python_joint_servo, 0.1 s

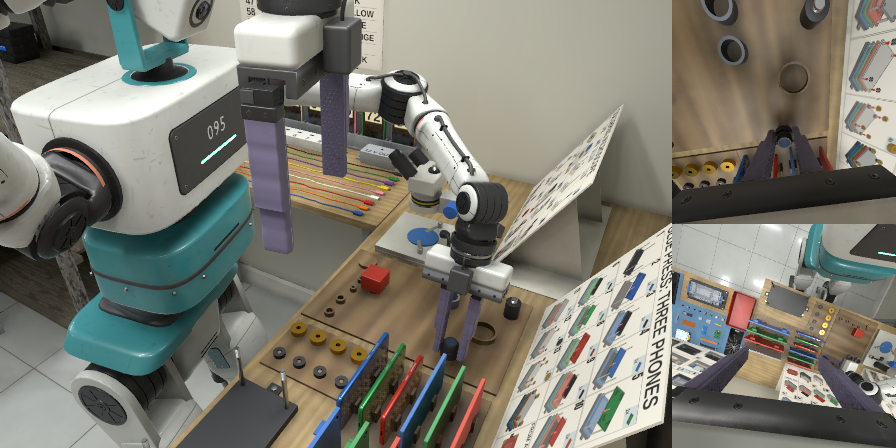R joints 157 35 -124 88 -39 104 -137, 383 -217 1256, 0 0 -100, 0 100 0, 128. L joints 84 21 -99 76 98 -68 -49, 515 41 840, -4 -24 -97, 98 -20 1, 31. Torso joints 366. Base. Camera 551 -603 1503, -29 78 -55, 94 33 -2
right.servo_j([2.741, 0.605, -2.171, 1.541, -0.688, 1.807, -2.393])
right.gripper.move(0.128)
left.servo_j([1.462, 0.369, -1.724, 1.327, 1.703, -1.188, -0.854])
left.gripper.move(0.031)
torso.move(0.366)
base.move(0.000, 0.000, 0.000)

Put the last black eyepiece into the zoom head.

left.servo_j([1.466, 0.371, -1.722, 1.333, 1.705, -1.192, -0.850])
left.gripper.move(0.019)
